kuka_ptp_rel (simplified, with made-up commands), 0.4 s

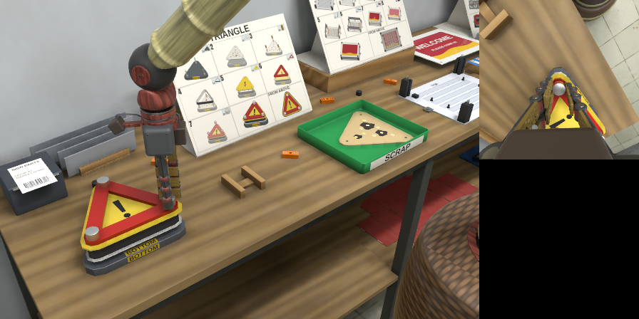R joints -31 29 30 76 0 46 155, 583 332 98, -1 0 -100, -82 57 1, 24. Torso joints 231. Base. Camera -140 688 709, 67 -50 -55, -60 -80 -1

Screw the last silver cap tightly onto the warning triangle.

PTP_REL {A1 0.11, A2 -0.01, A3 0.02, A4 -0.06, A5 0.32, A6 0.09, A7 -32.77}
GRIP(38.8)
